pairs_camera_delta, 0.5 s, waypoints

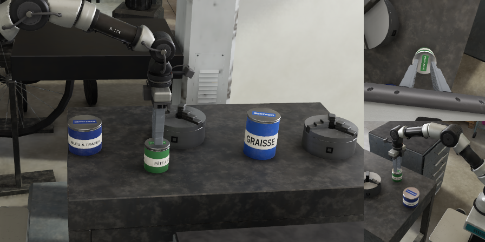R -70 46 1745, -5 90 43, 17 43 -88, 35. Camera 900, 6 -90 -43

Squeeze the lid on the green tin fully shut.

position x=-2 y=+21 z=+10 rotation rx=+0.0 ry=+0.0 rz=+0.1
